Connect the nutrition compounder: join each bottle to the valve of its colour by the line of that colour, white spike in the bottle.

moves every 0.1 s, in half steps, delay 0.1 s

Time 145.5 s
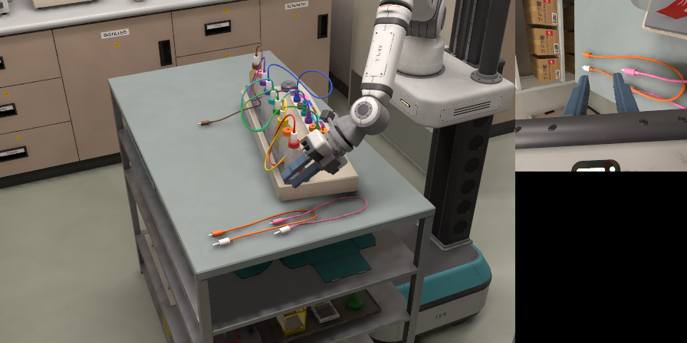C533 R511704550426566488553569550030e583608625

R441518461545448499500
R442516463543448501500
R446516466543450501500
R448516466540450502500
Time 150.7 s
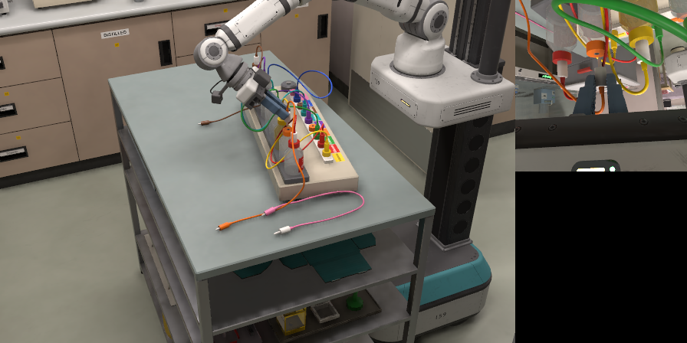C533 R516683594576564489515500599013e543616652

R502500500
hold
hold
hold
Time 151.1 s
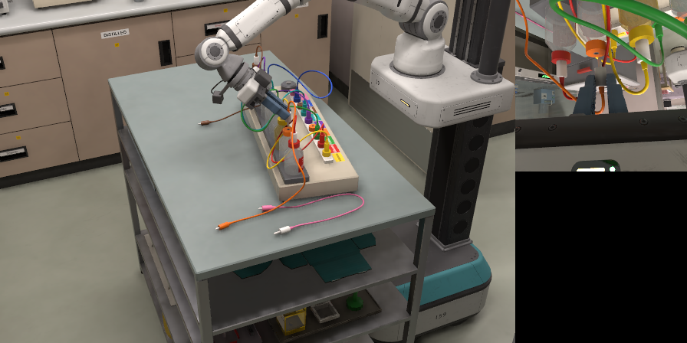C533 R516683594576564489515500599013e543616652

hold
hold
hold
hold
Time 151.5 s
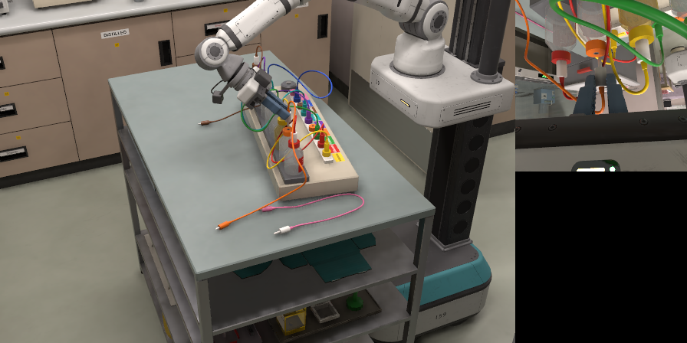C533 R516683594576564489515500599013e543616652

hold
hold
hold
hold
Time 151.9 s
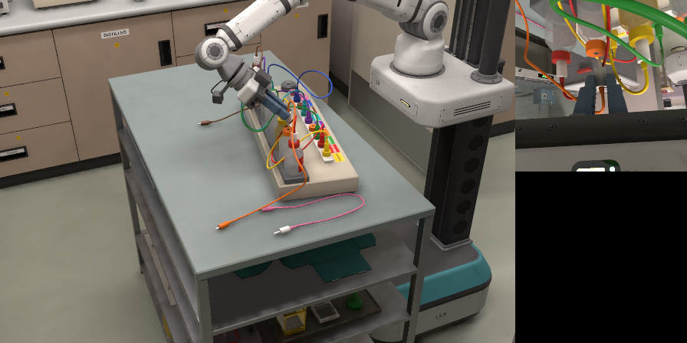C533 R516683594576564489515500599013e543616652

hold
hold
R501502496
R502504492
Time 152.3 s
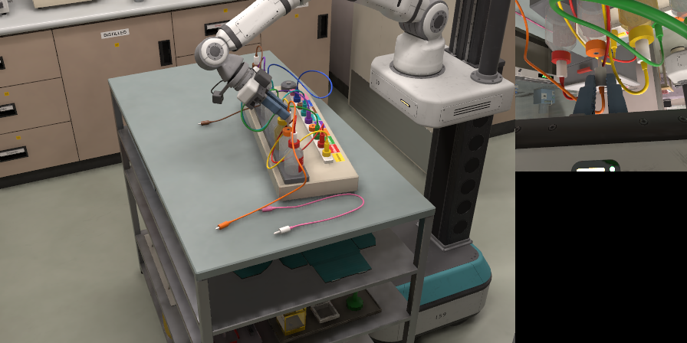C533 R516683594576564489515500599013e543616652

R501504494500500498500
R500504498
R500510500
R500516500
